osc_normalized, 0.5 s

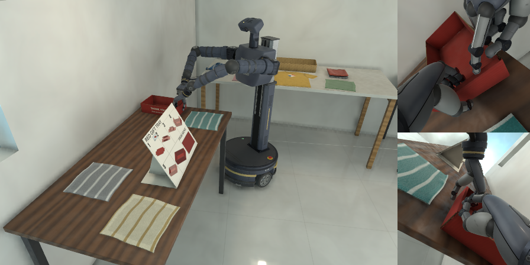R 578 -158 846, 24 24 -94, 67 66 34, 0, tips 33 78 94, 28 104 123, 5 40 64, -10 38 58, -22 37 55. L 649 -73 823, 0 0 -100, -60 80 0, 29, tips 14 -25 125, 21 -69 125, 4 -68 125, -13 -70 121, -27 -71 109. Base. Camera 1477 1629 1703, -43 -75 -50, -86 51 -1

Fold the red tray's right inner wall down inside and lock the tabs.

[0.005, 0.003, 0.026, 0.000, 0.000, 0.000, 1.00, 0.000, 0.000, 0.000, 0.007, 0.029, -0.003, 0.000, 0.000, 0.000, 0.000, 0.000, 0.000, 0.000, 0.000, 0.000, 0.000, 0.000, 0.000, 0.000, 0.000, 0.000, 0.40, 0.000, 0.000, 0.000, 0.000, 0.000, 0.000, 0.000, 0.000, 0.000, 0.000, 0.000, 0.000, 0.000, 0.000, 0.000, 0.000, 0.000, 0.000]
